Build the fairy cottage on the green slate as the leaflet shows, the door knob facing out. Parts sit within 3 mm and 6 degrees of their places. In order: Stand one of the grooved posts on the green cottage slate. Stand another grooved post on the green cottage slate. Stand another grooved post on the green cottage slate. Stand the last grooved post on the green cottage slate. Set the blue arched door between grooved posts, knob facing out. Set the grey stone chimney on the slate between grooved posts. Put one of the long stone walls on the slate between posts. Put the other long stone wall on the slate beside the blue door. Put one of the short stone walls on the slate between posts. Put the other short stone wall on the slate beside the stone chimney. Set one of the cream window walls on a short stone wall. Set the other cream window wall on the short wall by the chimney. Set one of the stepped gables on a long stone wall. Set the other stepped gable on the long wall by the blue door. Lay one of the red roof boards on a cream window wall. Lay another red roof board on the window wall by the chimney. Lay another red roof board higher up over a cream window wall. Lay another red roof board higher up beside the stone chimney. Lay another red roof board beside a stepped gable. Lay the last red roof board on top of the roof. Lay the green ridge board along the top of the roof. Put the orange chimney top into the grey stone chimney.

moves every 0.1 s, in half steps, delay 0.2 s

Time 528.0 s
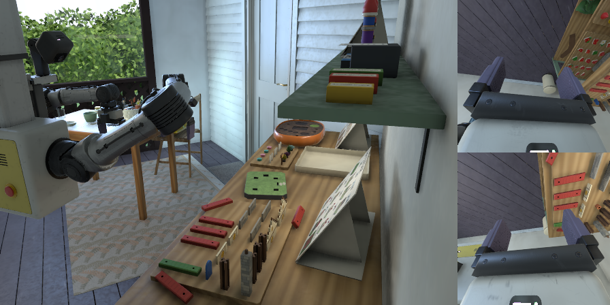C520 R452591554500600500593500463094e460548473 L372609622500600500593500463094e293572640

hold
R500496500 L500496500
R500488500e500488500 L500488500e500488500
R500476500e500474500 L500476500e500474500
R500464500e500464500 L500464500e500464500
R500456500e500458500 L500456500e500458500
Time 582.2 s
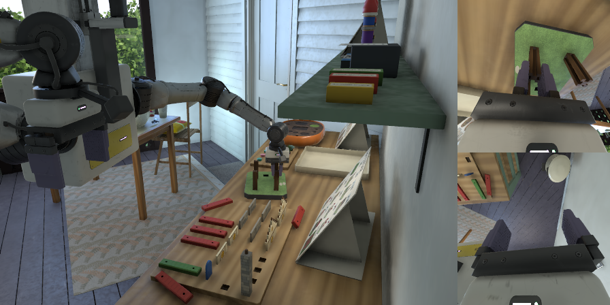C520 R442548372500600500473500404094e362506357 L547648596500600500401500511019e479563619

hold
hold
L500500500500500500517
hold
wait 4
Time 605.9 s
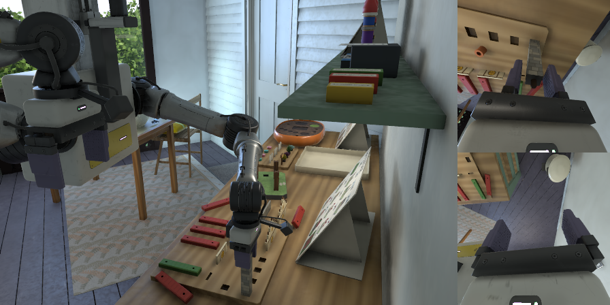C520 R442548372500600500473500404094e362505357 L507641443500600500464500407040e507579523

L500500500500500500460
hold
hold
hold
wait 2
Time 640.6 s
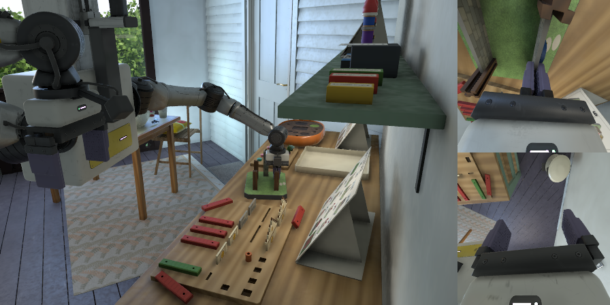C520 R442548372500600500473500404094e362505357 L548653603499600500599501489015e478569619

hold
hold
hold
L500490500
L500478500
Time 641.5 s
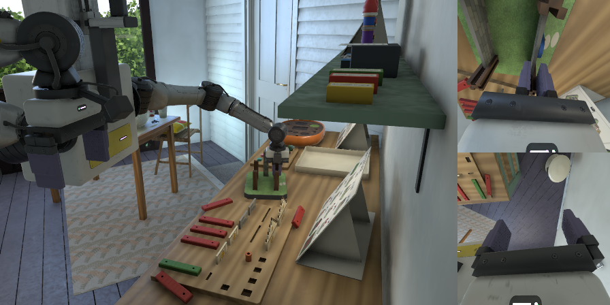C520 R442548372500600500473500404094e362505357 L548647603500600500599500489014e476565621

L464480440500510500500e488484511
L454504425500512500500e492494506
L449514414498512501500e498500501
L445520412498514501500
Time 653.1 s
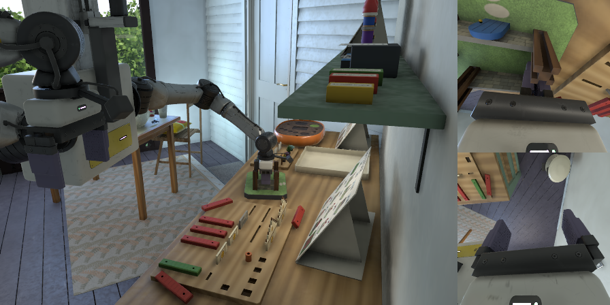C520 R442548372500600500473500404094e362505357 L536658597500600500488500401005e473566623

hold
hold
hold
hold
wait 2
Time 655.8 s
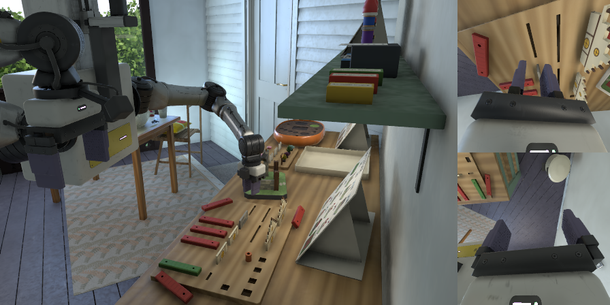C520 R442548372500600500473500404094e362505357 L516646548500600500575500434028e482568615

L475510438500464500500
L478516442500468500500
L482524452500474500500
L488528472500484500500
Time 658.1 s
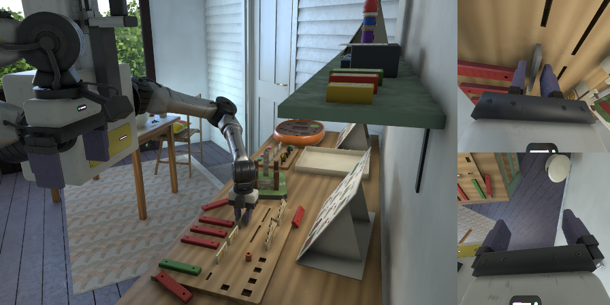C520 R442548372500600500473500404094e362505357 L509662530500600500593500464028e490581602

hold
hold
hold
hold
hold
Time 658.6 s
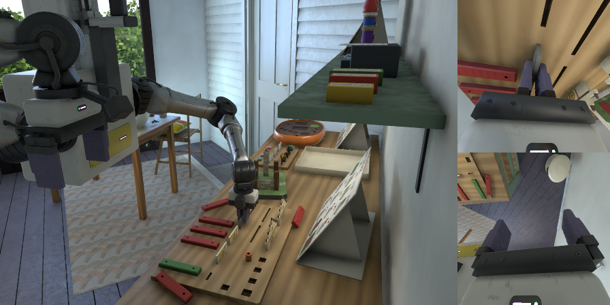C520 R442548372500600500473500404094e362505357 L509662530500600500593500464006e490581602

hold
L500490500
L500478500
L500464500
L501454502
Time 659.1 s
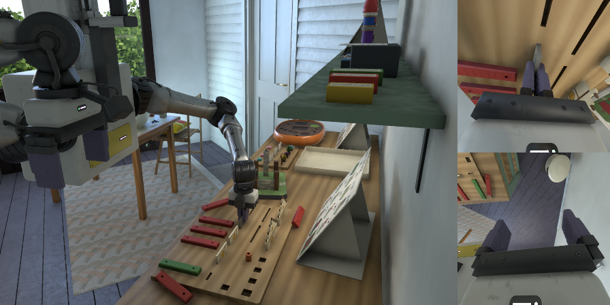C520 R442548372500600500473500404094e362505357 L509660530500600500593500464005e490580603

L505452514500506500500
L510454529500512500500
L516464552500520500500
L521474570500526500500
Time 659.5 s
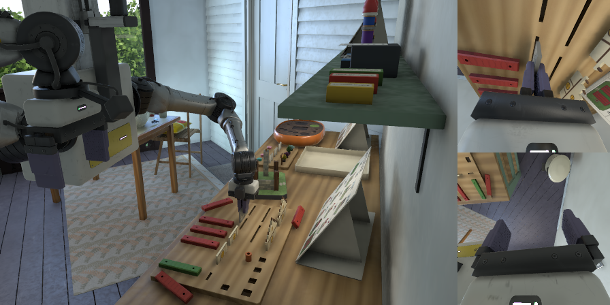C520 R442548372500600500473500404094e362505357 L510651532500600500592500461005e488575607

L526478584500532500500
L528476587500534500500
L529474589500534500500e459460542
L527476590500534500500e458466538
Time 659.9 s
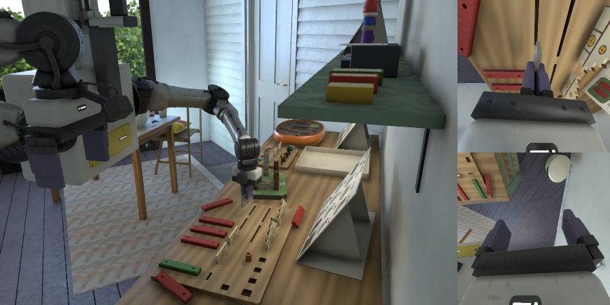C520 R442548372500600500473500404094e362505357 L516644551500600499580500440005e479567618

L527476590500536500500
L526476589502536499500
L528474587502534499500
L529476589500534500500
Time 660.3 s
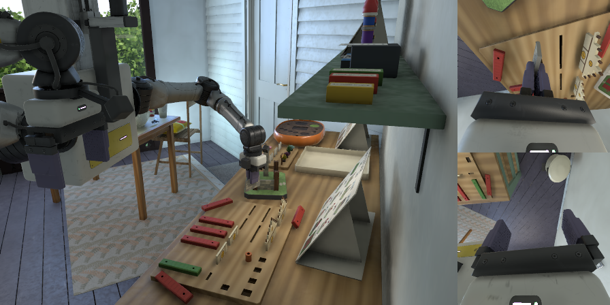C520 R442548372500600500473500404094e362505357 L521639568500600499564500423005e470561626

L527476590500536500500
L526478589500536500500
L528482587500534500500
L529486589502534499500
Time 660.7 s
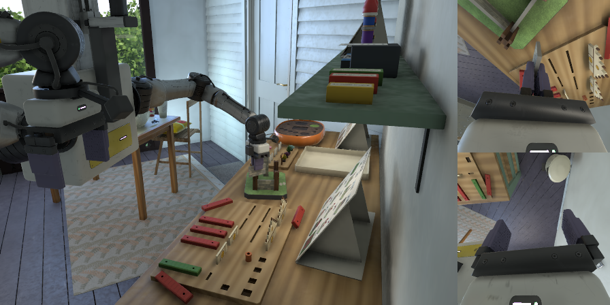C520 R442548372500600500473500404094e362505357 L528633590500600499538499408005e462558630

L529488589502536499500
L526490589500536500500
L527490586500534500500
L527490583502532499500
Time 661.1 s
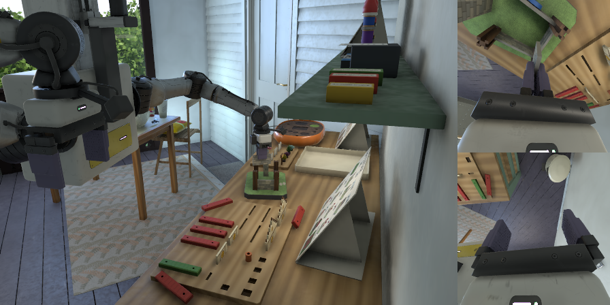C520 R442548372500600500473500404094e362505357 L534631610500600499512499401005e460557632

L521502570502528499500
L515518550502522499500
L509524528501512502500
L505522511500504500500
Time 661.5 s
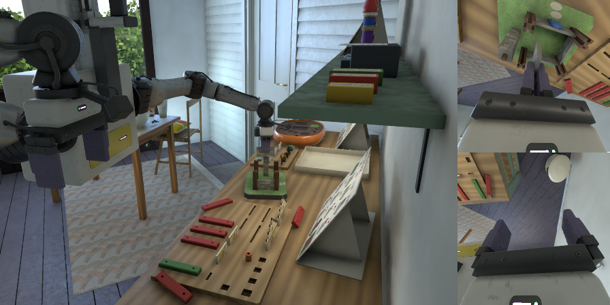C520 R442548372500600500473500404094e362505357 L539631625500600500491500400005e462558631

L501514502
L497508499
L500504500
hold
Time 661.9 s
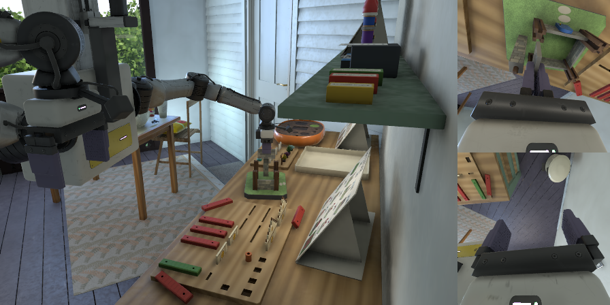C520 R442548372500600500473500404094e362505357 L539634627500600500490500401005e463559630

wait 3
L500500500
L500504500500502500500
L499508498
L499510498
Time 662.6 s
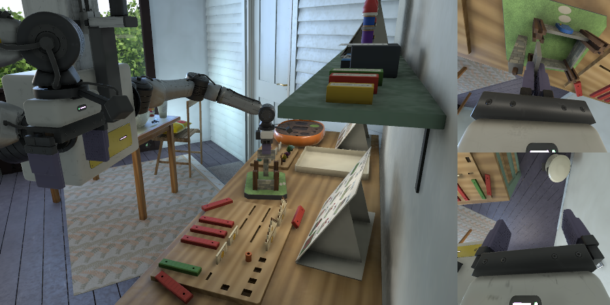C520 R442548372500600500473500404094e362505357 L539635627500600500489500401005e463559630

L500510500
L500508500
L500508500
L500510500e506496498
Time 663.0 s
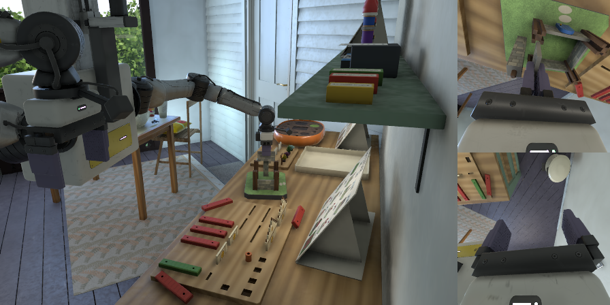C520 R442548372500600500473500404094e362505357 L539637626500600500489500401005e464560630

L500510500
L501508502
L498510501
L500508500
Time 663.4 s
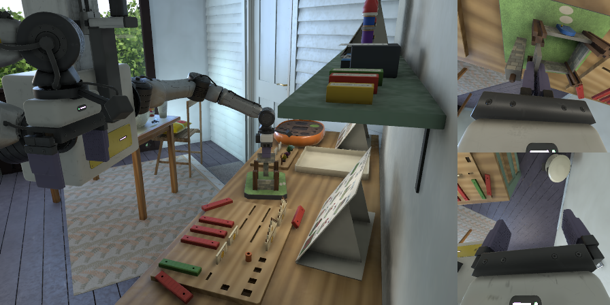C520 R442548372500600500473500404094e362506357 L539639627500600500489500401005e465559629

L502506499
hold
hold
hold
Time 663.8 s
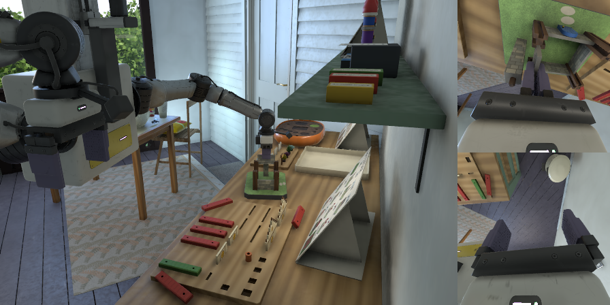C520 R442548372500600500473500404094e362506357 L539641626500600500489500401005e465560629

L500504500500500500509
L500510500
L500514500
L500516500
L498516501
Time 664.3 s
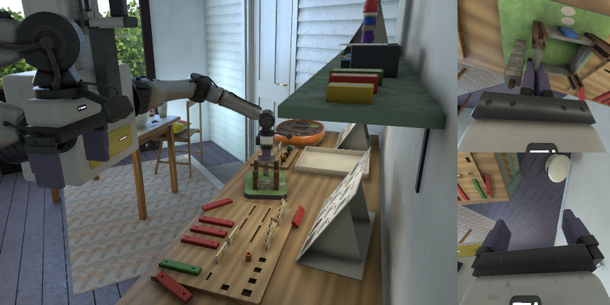C520 R442548372500600500473500404094e362506357 L539642626500600500489500401005e466560628

L500514500
L500512500
L500510500503500501500
L500506500509500499500
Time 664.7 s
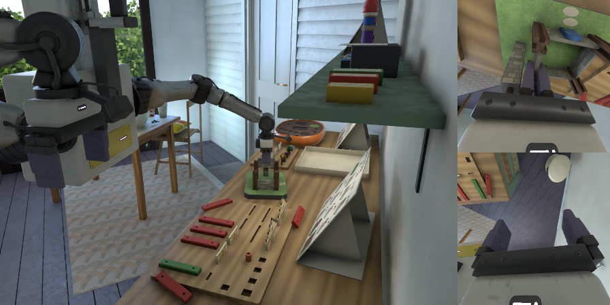C520 R442548372500600500473500404094e362506357 L539645626500600499489500401006e467562628

L500502500516500499500
L499500503525502498500
L499500503529500497509
L499500503532500498500
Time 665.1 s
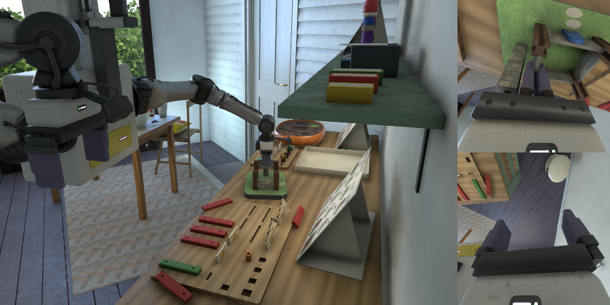C520 R442548372500600500473500404094e362506357 L539646626501600508489508401006e467562628

L501500504534500496509
L501502504534500496500
L501504502531500496509
L499506503525500498500
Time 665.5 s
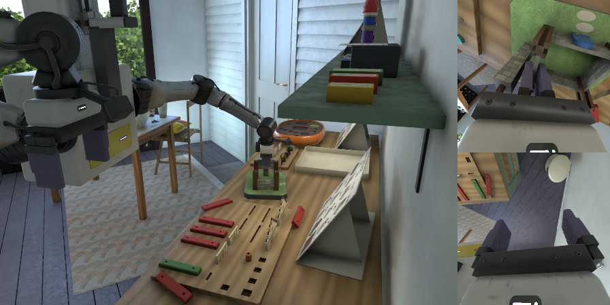C520 R442548372500600500473500404094e362505357 L539646627504594534489534407010e468562627

L498510501518500498509
L498518501
L498524501503500501509
L499526503
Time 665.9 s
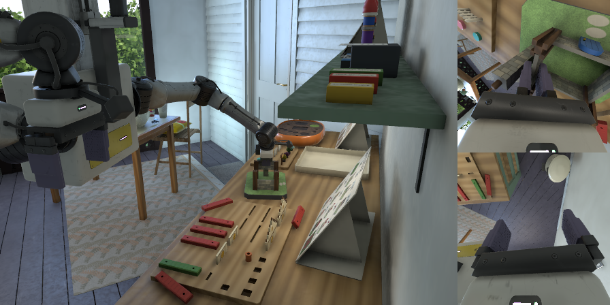C520 R442548372500600500473500404094e362506357 L539648627505589546490546412013e470564625

L500524500
L500514500
hold
hold
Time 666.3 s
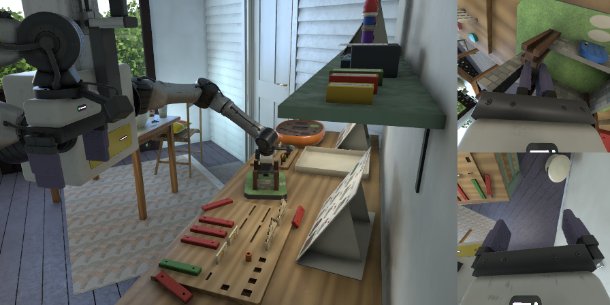C520 R442548372500600500473500404094e362506357 L539653627505588546490547412012e472565624

hold
L500506500
L500512500
L500516500
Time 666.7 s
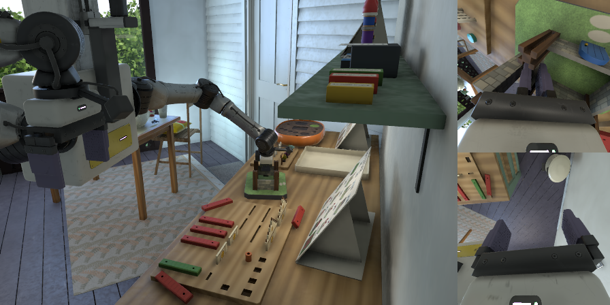C520 R442548372500600500473500404094e362506357 L539653627505589546490547412012e472566624

L499514498500500500497
L501508497
L502504499500500500504
hold
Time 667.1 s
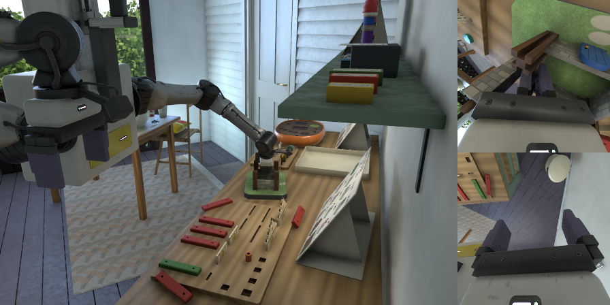C520 R442548372500600500473500404094e362506357 L539656627505589546490547412012e473567623

hold
hold
hold
hold
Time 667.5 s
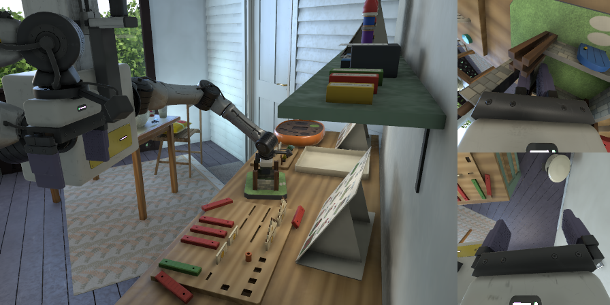C520 R442548372500600500473500404094e362506357 L539656627505589546490546412016e473567623

L499490496
L499480491
L498464489
L499452491e486476512
L499450496496500501500e485474513
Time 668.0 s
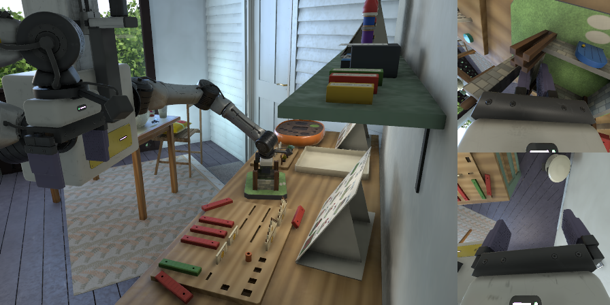C520 R442548372500600500473500404094e362506357 L539652625505589546490547412016e472565624

L499456496491500501500
L499470496485500503500
L499484496478500503500
L501490497475500502500
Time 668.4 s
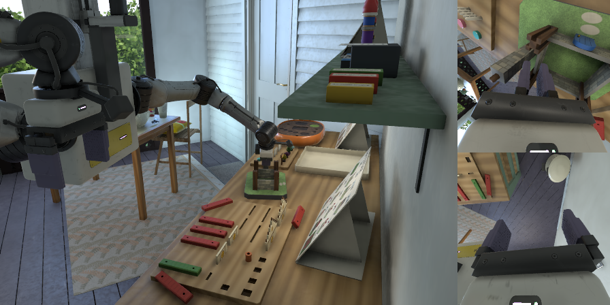C520 R442548372500600500473500404094e362505357 L539643624505591542490542410016e468561627

L501490497475500502500
L501488494477500501500
L499488496477500501500
L498490497476500504500
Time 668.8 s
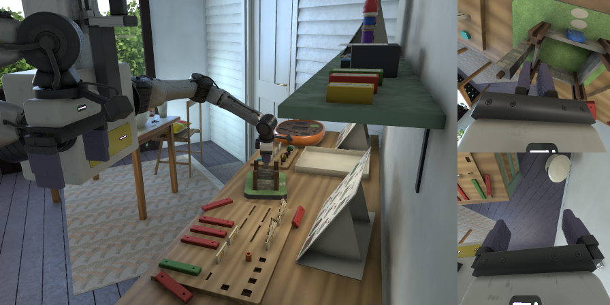C520 R442548372500600500473500404094e362505357 L539641623503597525489525404016e466559628

L499490496476500504500
L501490494479500502500
L499490496481500501500
L499482498488500501500
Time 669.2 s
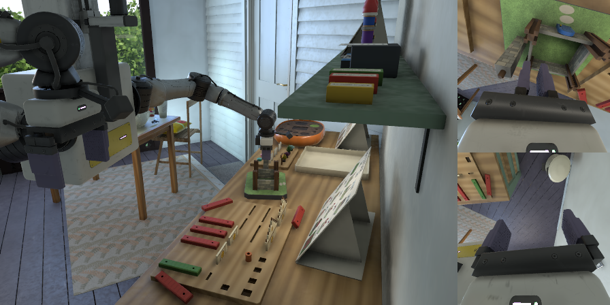C520 R442548372500600500473500404094e362505357 L539638622501600507489507401016e464559629

L499474498496500501513
L495470486498506501500
L491474472498512501500
L486488454500522500500
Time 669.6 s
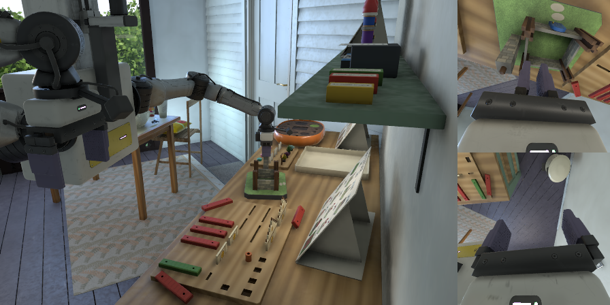C520 R442548372500600500473500404094e362505357 L538633621500600500487500401016e462557630

L479504437500528500500
L474512426500532500500
L473514421500536500500
L472514420500538500500
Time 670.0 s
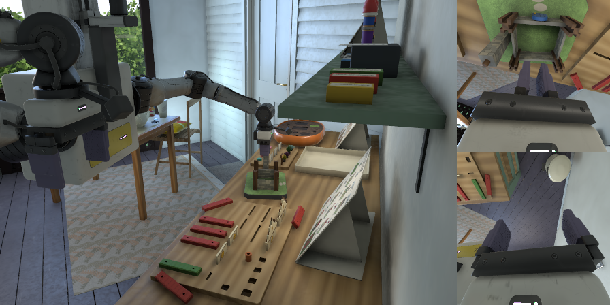C520 R442548372500600500473500404094e362505357 L535632610500600500471500404024e461557631

L472514420498536501500
L474514419498536501500
L474514419500536500500
L473514417500536500500e527502486
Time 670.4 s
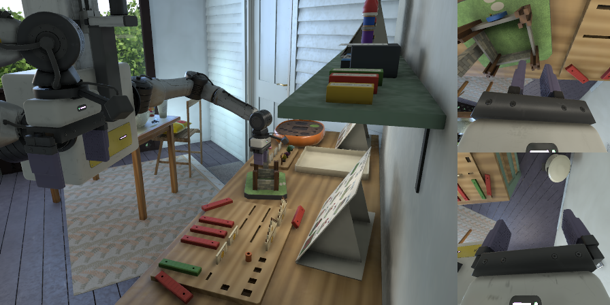C520 R442548372500600500473500404094e362505357 L528635590500600500442500418029e463558630

L472514420500536500500e531506481
L475512420500538500500e531510481
L471514421498536501500
L474512419498536501500
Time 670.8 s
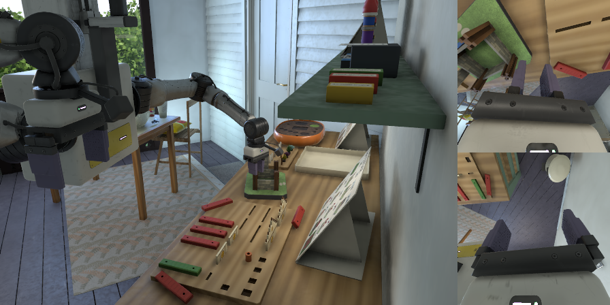C520 R442548372500600500473500404094e362505357 L522639573500600500422500438029e469560626

L474514419500536500500
L473514417500536500500
L472514420500536500500
L473514421500536500500
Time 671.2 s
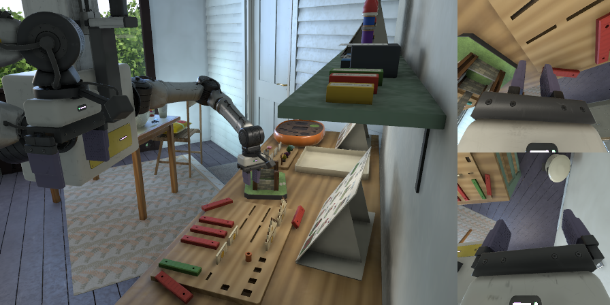C520 R442548372500600500473500404094e362505357 L517641557500600500409500458029e478564620

L473512421500536500500
L474512419498536501500e547516449
L474514419498536501500e548516443
L474514419500538500500e548518439
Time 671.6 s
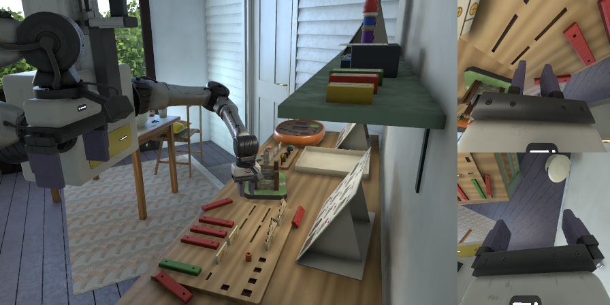C520 R442548372500600500473500404094e362505357 L511644539500600500401500485029e488568610

L472512420500536500500
L472512420500536500500
L474514423500536500500
L476520429500532500500
